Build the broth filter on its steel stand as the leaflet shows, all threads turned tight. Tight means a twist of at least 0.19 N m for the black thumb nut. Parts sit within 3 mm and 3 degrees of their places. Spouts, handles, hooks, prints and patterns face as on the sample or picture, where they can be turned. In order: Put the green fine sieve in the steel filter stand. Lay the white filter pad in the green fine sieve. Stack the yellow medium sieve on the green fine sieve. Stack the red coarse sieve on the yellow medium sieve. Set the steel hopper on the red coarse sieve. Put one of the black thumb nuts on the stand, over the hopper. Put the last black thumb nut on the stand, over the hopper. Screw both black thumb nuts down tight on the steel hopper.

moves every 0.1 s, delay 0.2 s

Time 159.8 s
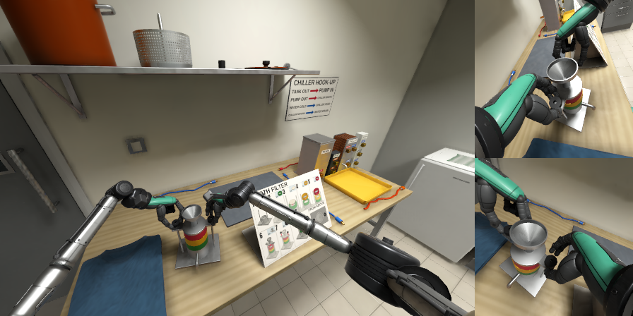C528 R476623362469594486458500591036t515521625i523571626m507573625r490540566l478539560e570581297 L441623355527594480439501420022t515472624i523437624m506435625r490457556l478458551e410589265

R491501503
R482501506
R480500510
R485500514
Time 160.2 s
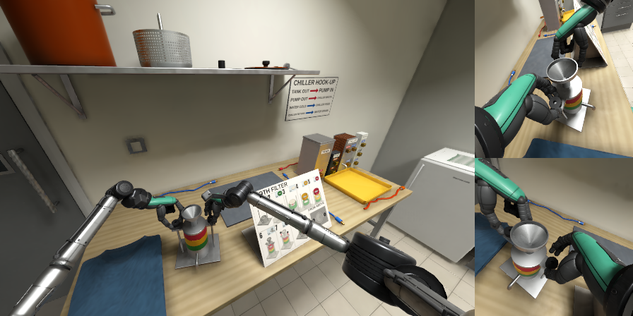C528 R472624363469594486458500591038t515519625i523571626m507573625r490540566l478539560e566581298 L441623355527594480439501420022t515472624i523437624m506435625r490457556l478458551e410589266

R494500519t500505499
R503501521t499505499
R513501518t497505499e501493505
R519502511t495502499
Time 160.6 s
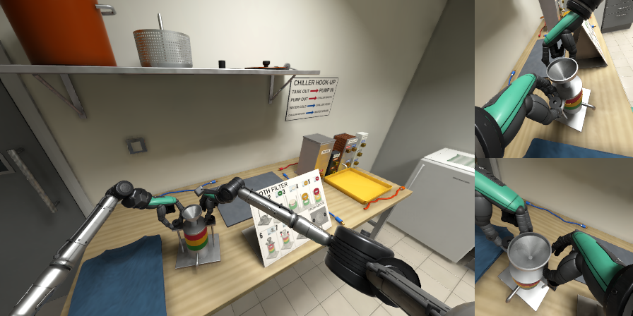C528 R469623370469594486458500591035t519522624i523571626m507573625r490540566l478539560e559579300 L442623356527594480439501420022t515472624i523436624m506435625r490457556l478458551e410589266

R521502502t494499500
R519501493
R513500486t499497501
R506500483t501498501
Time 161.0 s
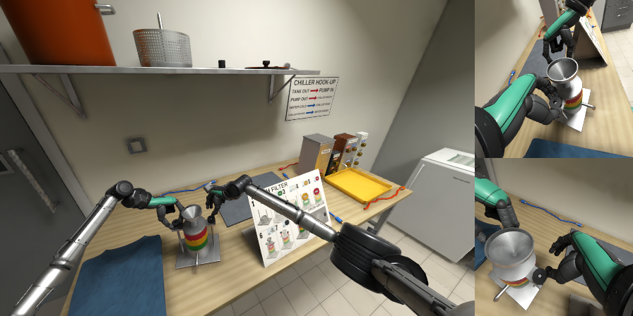C528 R476624371469594486458499591032t513524624i523571626m507573625r490540566l478539560e565579300 L441623355527594480439501420022t515472624i523437624m506435625r490457556l478458551e410589265

R498500482t502497501
R493500483t503497500
R494500489
R497500496t503499500
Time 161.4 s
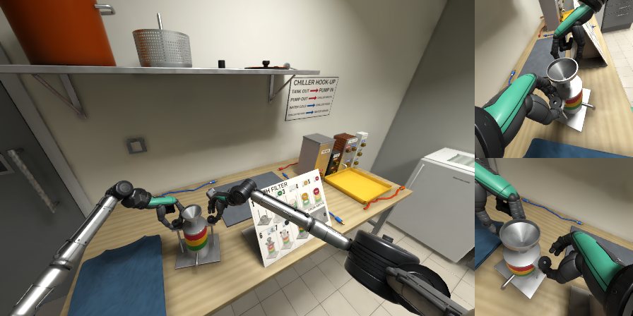C528 R476624363469594486458499591035t513521624i523571626m507573625r490540566l478539560e570581297 L441623355527594480439501420022t515472624i523437624m506435625r490457556l478458551e410589265

Rt500501500
R500500500
R500500500
hold
hold
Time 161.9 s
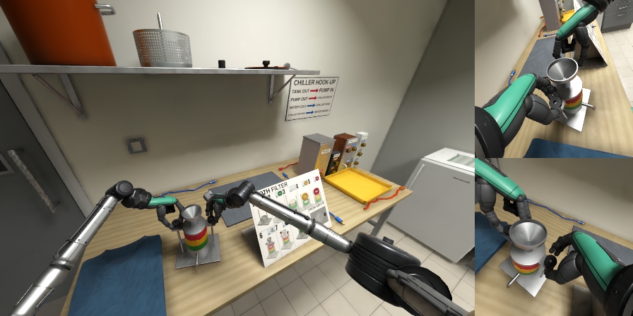C528 R476624362469594486458499591035t515522624i523571626m507573625r490540566l478539560e570581297 L441623355527594480439501420022t515472624i523437624m506435625r490457556l478458551e410589265

R500500500t500505500i500494500m500495500 L500500502499499500500t500491498i500503499m500503499
Rm500490500 L500500502499497500500t499500500i500501500m500501500
Rt500504500i500493499m500495500 L499500501500490500500t500501500i500499500m500499500
Rt500499500i500495500m500495500 L499499500500482500500t500501500i500498500m500498500
Rt500506499i500497499m499499499l501500499 L499499499500475500500t500501500i500497500m500497500e498516477
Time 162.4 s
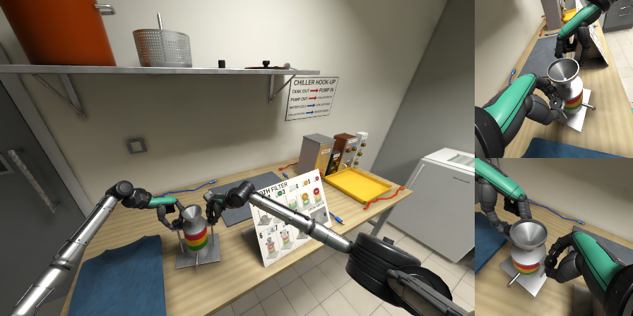C528 R476624362469594486458500591025t515525624i523566626m507565625r490540566l478539560e570581296 L441623356529594481445500417025t515475624i523436624m506435625r490457556l478458551e409590264

Rt501514497i499494498m499496498r500501498l501500497 L499499498500471499500t500502500i500497500m500497500
Rt501519494i499493497m499494497r500500497 L499499498500473499500t501502500i500497500m500497500
Rt501519495i499492498r500500497l501500497 L500498499501479500500m500497500r500501502l500501501
Rt501518495m500493498r500500497l501500497 L501499499500488500500i500498501m500497500r500504503l501503503
